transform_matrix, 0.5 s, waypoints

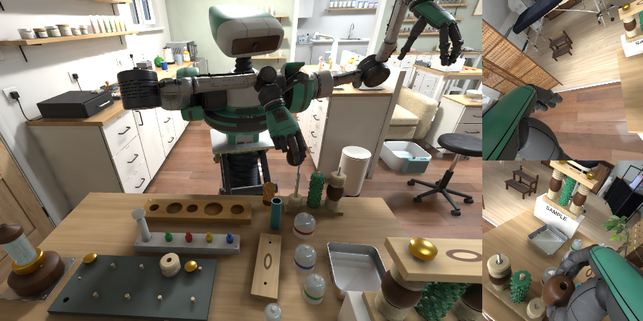R 401 83 204, 1 28 -96, 100 -3 0, 41, tips 15 18 124, 24 74 125, 6 75 125, -10 43 56, -22 42 51. L 342 448 431, 0 0 -100, -95 -30 0, 96, tips 15 12 123, 21 -106 124, 4 -106 125, -13 -107 122, -28 -104 102. Base. Camera 949 -157 530, -85 13 -51, 17 99 -2
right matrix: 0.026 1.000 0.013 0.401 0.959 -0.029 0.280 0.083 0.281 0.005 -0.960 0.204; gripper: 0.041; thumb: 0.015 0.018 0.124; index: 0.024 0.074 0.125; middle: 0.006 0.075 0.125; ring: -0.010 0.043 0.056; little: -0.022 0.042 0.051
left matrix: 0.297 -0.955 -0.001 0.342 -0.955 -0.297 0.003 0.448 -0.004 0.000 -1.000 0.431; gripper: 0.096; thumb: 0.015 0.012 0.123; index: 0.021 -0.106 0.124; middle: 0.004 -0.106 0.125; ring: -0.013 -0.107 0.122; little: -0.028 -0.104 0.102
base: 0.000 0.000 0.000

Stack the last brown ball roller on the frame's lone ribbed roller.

right matrix: 0.025 1.000 0.016 0.408 0.961 -0.029 0.273 0.096 0.274 0.009 -0.962 0.196; gripper: 0.026; thumb: 0.017 0.044 0.118; index: 0.023 0.060 0.122; middle: 0.006 0.061 0.121; ring: -0.010 0.042 0.056
